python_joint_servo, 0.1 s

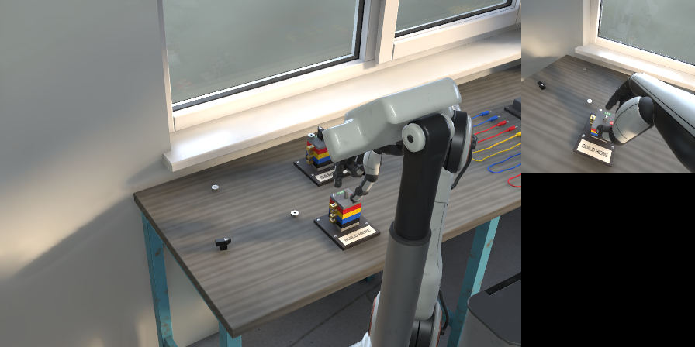R joints 46 9 113 35 66 -87, 518 -212 125, 1 39 -92, 100 1 2, 26, tips 22 34 177, 22 100 178, 9 62 105, -14 57 94, -31 55 85. Torso joints 348. Base. Camera -514 642 1128, 70 -41 -59, -50 -86 0
arm.servo_j([0.804, 0.157, 1.978, 0.602, 1.153, -1.519])
arm.gripper.move(0.026)
arm.move_thumb(0.022, 0.034, 0.177)
arm.move_index(0.022, 0.100, 0.178)
arm.move_middle(0.009, 0.062, 0.105)
arm.move_ring(-0.014, 0.057, 0.094)
arm.move_little(-0.031, 0.055, 0.085)
torso.move(0.348)
base.move(0.000, 0.000, 0.000)

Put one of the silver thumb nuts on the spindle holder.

arm.servo_j([0.803, 0.134, 1.953, 0.565, 1.190, -1.485])
arm.move_thumb(0.022, 0.033, 0.177)
arm.move_index(0.022, 0.099, 0.178)
arm.move_ring(-0.014, 0.057, 0.093)
arm.move_little(-0.030, 0.055, 0.085)
